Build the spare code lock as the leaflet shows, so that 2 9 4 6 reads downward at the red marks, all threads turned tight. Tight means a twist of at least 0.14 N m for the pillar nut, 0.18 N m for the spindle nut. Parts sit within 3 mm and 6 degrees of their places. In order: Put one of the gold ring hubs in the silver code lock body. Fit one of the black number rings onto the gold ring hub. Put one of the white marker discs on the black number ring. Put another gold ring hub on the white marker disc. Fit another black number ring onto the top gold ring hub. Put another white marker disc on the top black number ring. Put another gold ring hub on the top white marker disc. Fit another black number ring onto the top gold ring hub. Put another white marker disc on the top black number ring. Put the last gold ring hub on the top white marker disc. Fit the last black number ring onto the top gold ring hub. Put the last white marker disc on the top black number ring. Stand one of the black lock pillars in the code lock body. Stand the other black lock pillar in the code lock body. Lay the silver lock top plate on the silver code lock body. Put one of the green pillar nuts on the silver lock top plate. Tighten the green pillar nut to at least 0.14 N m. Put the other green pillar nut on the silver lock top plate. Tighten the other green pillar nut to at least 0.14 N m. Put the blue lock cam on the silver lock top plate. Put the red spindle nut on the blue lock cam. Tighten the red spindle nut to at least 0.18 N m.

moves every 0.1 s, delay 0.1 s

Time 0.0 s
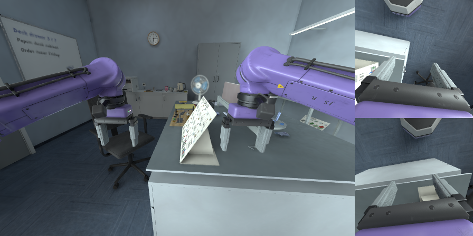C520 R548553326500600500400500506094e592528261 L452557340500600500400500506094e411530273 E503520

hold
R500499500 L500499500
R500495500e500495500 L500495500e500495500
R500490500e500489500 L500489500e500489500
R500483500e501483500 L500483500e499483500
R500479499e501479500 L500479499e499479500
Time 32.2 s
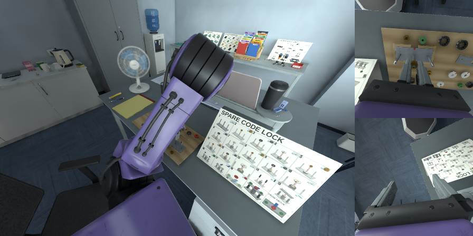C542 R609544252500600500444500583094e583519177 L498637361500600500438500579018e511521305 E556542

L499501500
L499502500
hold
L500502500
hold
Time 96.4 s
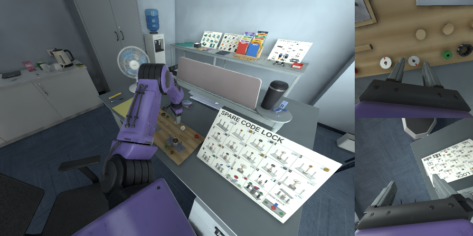C542 R609545252500600500444500583094e583519177 L499650409500600500459500591046e482543346 E556542

L500509500
L500505500
L500503499
hold
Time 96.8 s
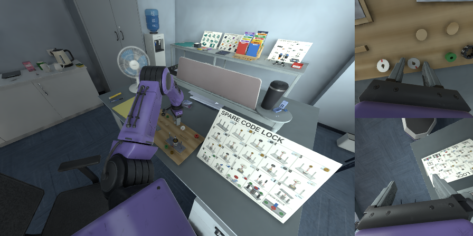C542 R609545252500600500444500583094e583519177 L499654409500600500459500591046e483545347 E556542

hold
hold
L500500500500500500481
hold
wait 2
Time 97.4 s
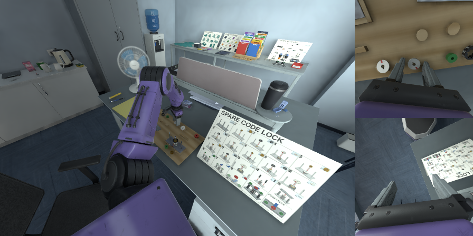C542 R609545252500600500444500583094e583519177 L500654409500600500459500591046e483545347 E556542

hold
hold
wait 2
L500483500
L500467500500497500500
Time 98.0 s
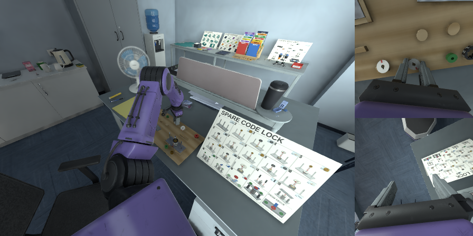C542 R609545252500600500444500583094e583519177 L499654409500600500459500591030e483545347 E556542

L500458498500483500500
L499462493500467500500
L500467488500456500500
L500471483499452500500e520476477
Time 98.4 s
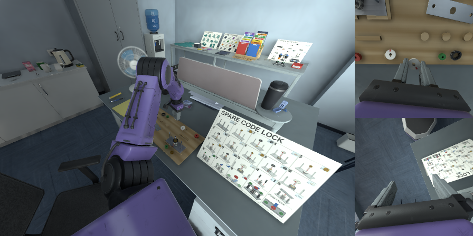C542 R609545252500600500444500583094e583519177 L499639407501600501431500573030e485535340 E556542

L500475478499452500500e521477474
L499478473499452500500
L499482470499452500500
L499485468499452500500
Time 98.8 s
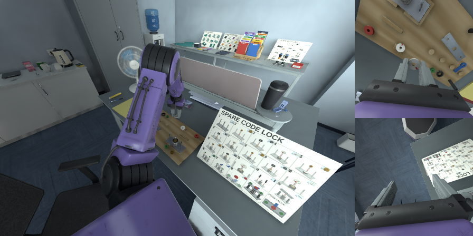C542 R609544252500600500444500583094e583519177 L499631399501600501404500527030e490528333 E556542

L499489467499452500500
L499491466499452501500
L499493466499451500500
L499494465499451500500
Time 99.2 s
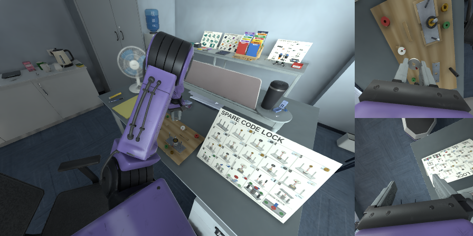C542 R609544252500600500444500583094e583519177 L499627387500600500406500466030e497522322 E556542

L499496465499452500500
L499496465499452500500
L499497465499452500500
L499498466500453500500e520499468
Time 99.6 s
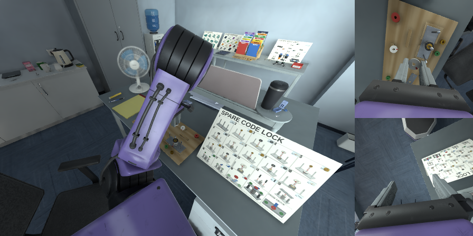C542 R609544252500600500444500583094e583519177 L499625375500600500443500418030e504519310 E556542

L499499469500458500500
L499500474500464500500
L500500480499473500500
L500500486499480500500
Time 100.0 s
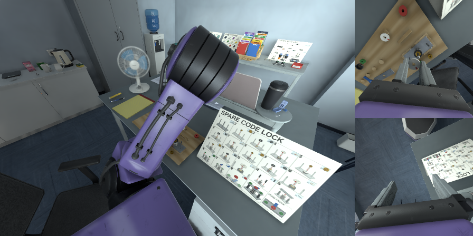C542 R609544252500600500444500583094e583519178 L498625363500600501495501400030e511518298 E556542

L500500492499489500500
hold
hold
L500500500500500500500
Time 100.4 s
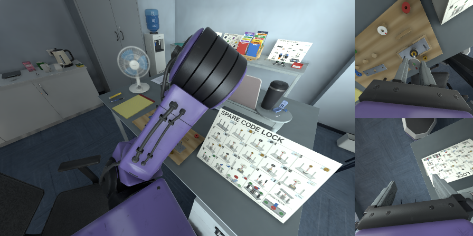C542 R609544252500600500444500583094e583519177 L498625361500600500505500400030e511518296 E556542

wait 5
L499509500
L499519500500501500500
L499526500
L499526500
L500523500
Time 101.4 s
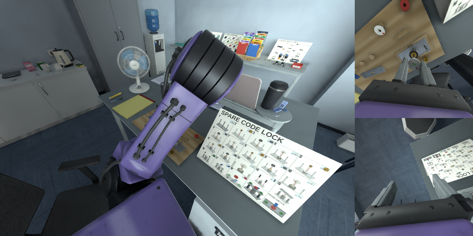C542 R609544252500600500444500583094e583519177 L498630361500600500505500400030e512520300 E556542

L500518499
L500512500e504506507
L500508500
L500504500
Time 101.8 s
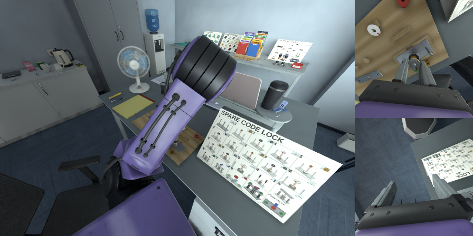C542 R609544252500600500444500583094e583519177 L498638361500600500504500400030e513522305 E556542

hold
hold
hold
L500509500
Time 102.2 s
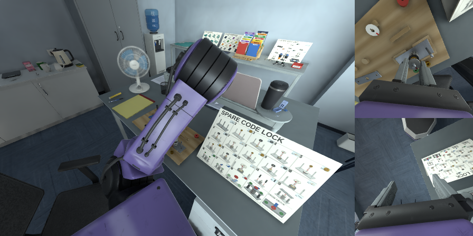C542 R609544252500600500444500583094e583519177 L498639361500600500505500400030e513523305 E556542

L500516500
L500518500
L500511500
L500505500
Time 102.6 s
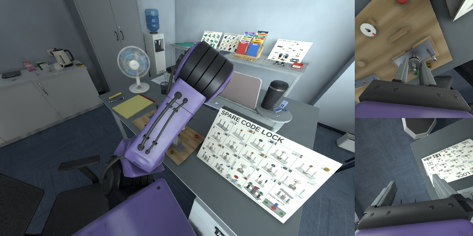C542 R609544252500600500444500583094e583519177 L498644361500600500505500400030e513524308 E556542

L500501500500500500510
L500500500500500500509
hold
hold
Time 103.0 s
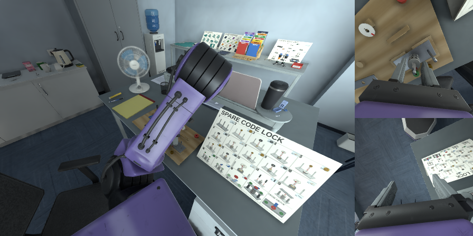C542 R609544252500600500444500583094e583519177 L498644361500600500504500400039e513525310 E556542

hold
hold
L500476499
L499456497500499500486
L493454484500492500500
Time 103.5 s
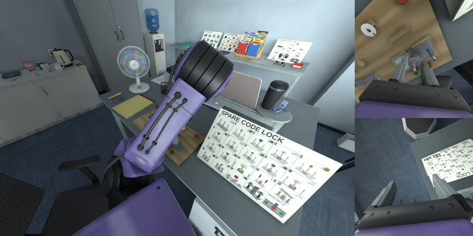C542 R609544252500600500444500583094e583519177 L498637360500600500505500400038e512522304 E556542

L487473468500485500500
L484502461500480500500e502495475
L486524464500480500500
L490537476499484501500
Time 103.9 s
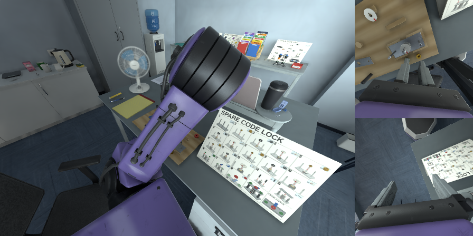C542 R609544252500600500444500583094e583519178 L494633351501600501523501403025e512518295 E556542

L495539489499489500500
L498532497
L500524499500498500500
L500513500
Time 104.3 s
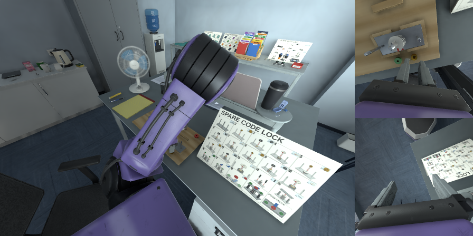C542 R609544252500600500444500583094e583519177 L492646346500600500535500406025e512521302 E556542

hold
L500500500
hold
hold
hold
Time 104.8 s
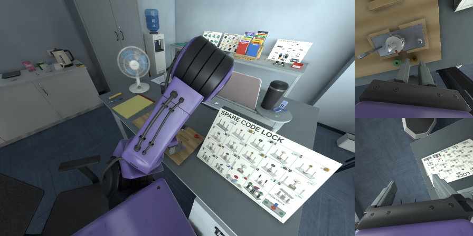C542 R609544252500600500444500583094e583519177 L492648346500600500535500406025e512522306 E556542

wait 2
L500507500
L500515500
L500517500
L499513500
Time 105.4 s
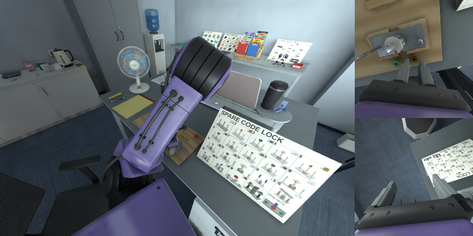C542 R609544252500600500444500583094e583519178 L492650346500600500535500406025e511523309 E556542

L500507500
L500503500
L500501500
hold
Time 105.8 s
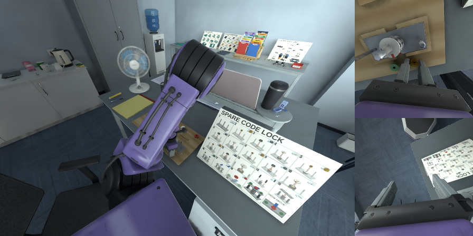C542 R609544252500600500444500583094e583519177 L492654346500600500535500406025e511524312 E556542

hold
L500500500500500500475
hold
hold
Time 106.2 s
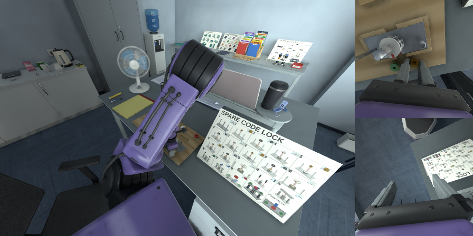C542 R609544252500600500444500583094e583519177 L492654346500600500535500406018e510524313 E556542

hold
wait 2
L500483500e506494481
L500467500500497500500e509489464
L501458501500485500500e511489454
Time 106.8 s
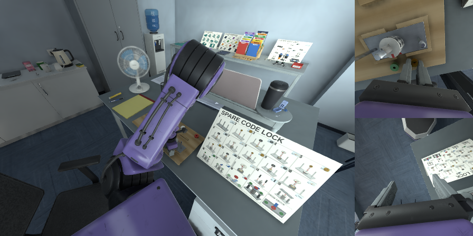C542 R609544252500600500444500583094e583519177 L492653346500600500535500406018e511524311 E556542

L501461501500472500500e509493459
L503464505499463500500e501492468
L504466510499460500500e493490477
L507470517499459500500e496494486
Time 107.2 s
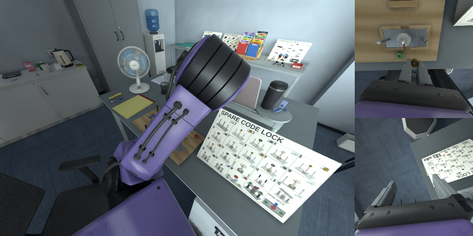C542 R609545252500600500444500583094e583519178 L492638347500600500560500420018e514520296 E556542

L509475521500460500500
L510483523500464500500
L510490522500469500500
L508495519500476500500
